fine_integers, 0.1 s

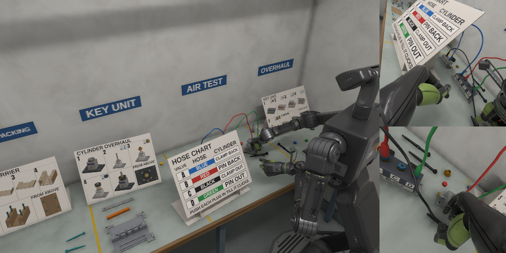R 511 16 48, -2 -5 -100, 92 -38 0, 12, tips 17 28 107, 17 66 108, 6 44 74, -10 40 66, -21 39 60. L 365 140 123, 85 -32 -42, -35 -94 1, 0, tips 30 -56 119, 18 -41 122, 7 -45 63, -10 -43 56, -22 -42 51. Base. Camera -277 1101 1055, 69 -50 -52, -61 -79 -5
51106,1587,4809,25931,17283,-700,1216,1737,2782,10660,1729,6626,10789,623,4369,7373,-1001,4003,6589,-2118,3865,6005,36505,13982,12254,24512,-4389,15665,0,3006,-5572,11910,1836,-4134,12195,661,-4489,6289,-1010,-4276,5585,-2188,-4161,5080,0,0,0

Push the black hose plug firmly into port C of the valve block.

51402,1205,3595,25561,18187,-93,1191,1766,2822,10655,1773,6614,10798,621,4381,7394,-1010,4020,6544,-2089,3863,6006,36504,13937,12264,24512,-4384,15667,0,1506,-4272,12410,1636,-5034,12495,661,-4389,6589,-1010,-4176,5885,-2088,-4061,5280,0,-6,2
